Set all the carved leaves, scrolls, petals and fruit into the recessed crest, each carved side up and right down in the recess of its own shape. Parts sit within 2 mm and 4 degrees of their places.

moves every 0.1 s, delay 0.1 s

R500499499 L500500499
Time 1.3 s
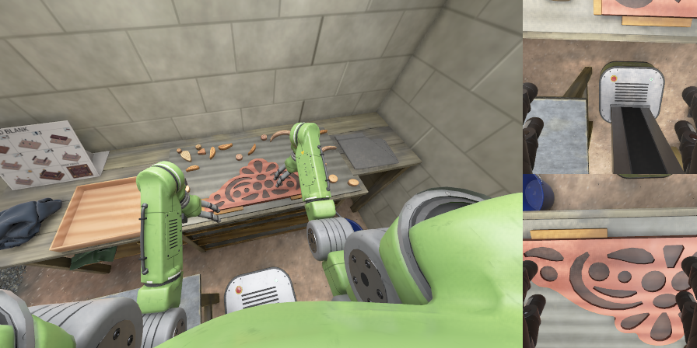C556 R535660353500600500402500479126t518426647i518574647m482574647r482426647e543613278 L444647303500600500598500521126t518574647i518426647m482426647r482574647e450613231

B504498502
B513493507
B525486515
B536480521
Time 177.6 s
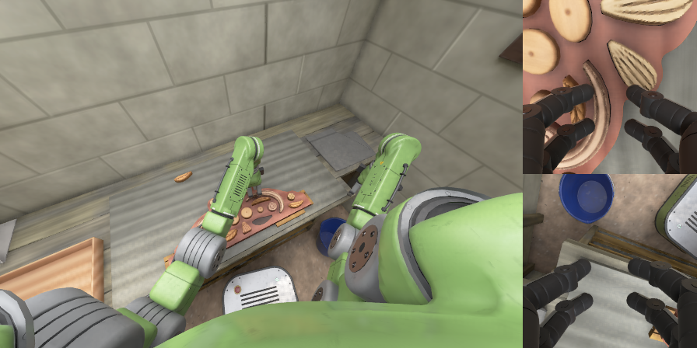C556 R596655334500600500435500424033t519476647i518524646m482524646r482475647e557615272 L483664344500600500469500595028t519522646i518477647m482478647r482523647e460617272

L439499518500493501500
L439500518500493501500
L438500519501493500500
L438500519501493500500
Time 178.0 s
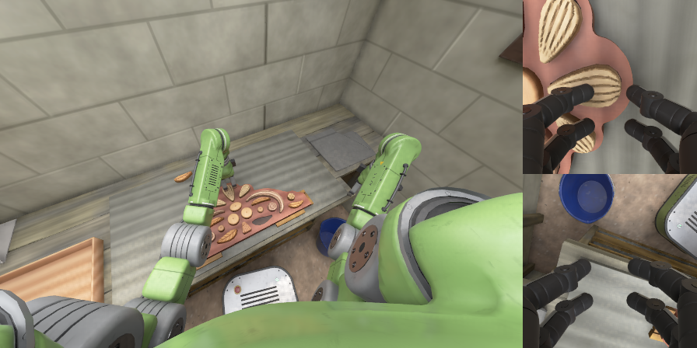C556 R596655334500600500435500424033t519476647i518524646m482524646r482475647e557615272 L456664352500600499459501591028t519522646i518478647m482478647r482523647e450615277

L439501518500493501500
L439502518501493501500
L440503518501493501500
L446503516501493501500
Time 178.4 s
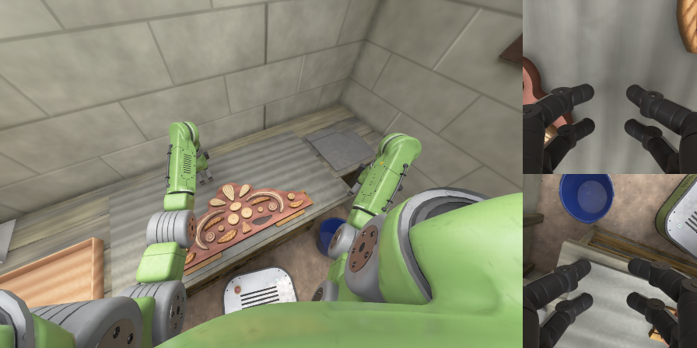C556 R597655334500600500435500424033t519476647i518524646m482524646r482475647e557615272 L429665361501600500449501586028t519522646i518478647m482478647r482523647e440612286

L453503514501494501500
L463503511501496501500
L473502508501497501500
L482501505501497500500
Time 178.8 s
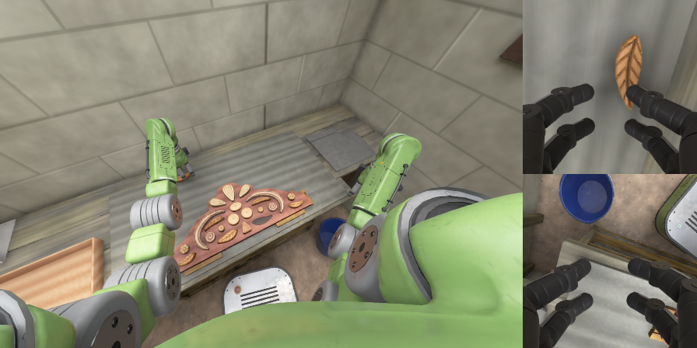C556 R597655334500600500435500424033t519476647i518524646m482524646r482475647e557615271 L410667366500600500443500582028t519522646i518478647m482478647r482523647e431607293

L490500502
L496500500
L499499500500500501500
hold
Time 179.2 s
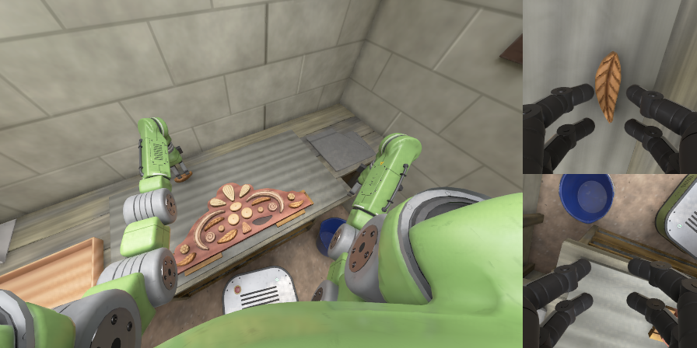C556 R597655334500600500435500424033t519476647i518524646m482524646r482475647e557615272 L406667368500600500441500581028t519522646i518478647m482478647r482523647e430606294

R500499499
hold
hold
L501499498
hold
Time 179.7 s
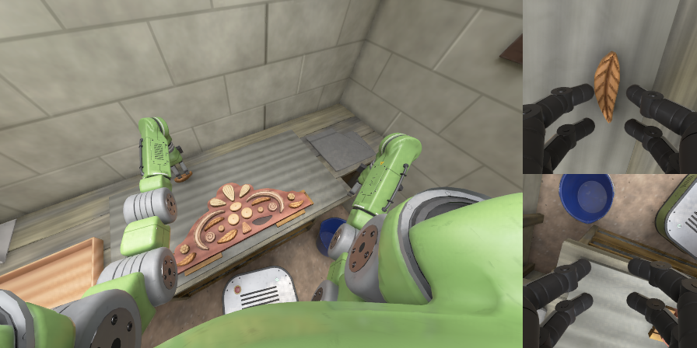C556 R597654334500600500435500424033t519476647i518524646m482524646r482475647e557615272 L406667368500600500441500581028t519522646i518478647m482478647r482523647e430606294

hold
hold
L501505499t500505500i500495500m500495500r500504500
L501511498
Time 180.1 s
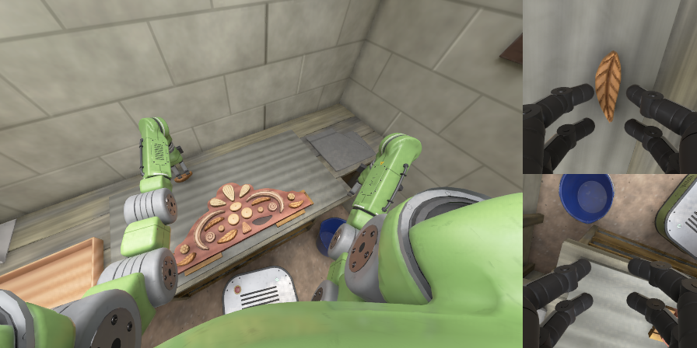C556 R597654334500600500435500424033t519476647i518524646m482524646r482475647e557615272 L407668368500600500441500581030t519523646i518477647m482477647r482524647e430607294

L501514498
L501513498r500502500
L501511499
L500510499
